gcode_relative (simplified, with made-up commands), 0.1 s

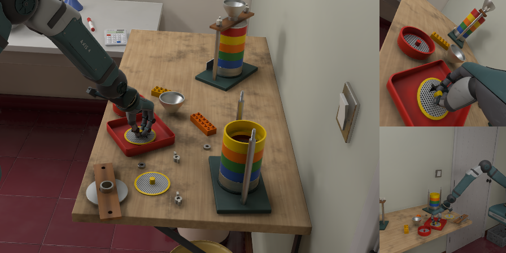R 341 551 22, 0 0 -100, 48 88 0, 3, tips 14 38 124, 21 61 125, 4 50 124. Base. Camera 654 -562 815, -13 82 -55, 98 19 5

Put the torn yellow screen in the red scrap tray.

G91 G1 X0.0 Y0.0 Z0.0 A0.0 B0.0 C0.0 S7.9
M100 (thumb) -0.1 -1.9 0.1
M100 (index) 0.1 2.6 0.1
M100 (middle) 0.0 3.4 0.4
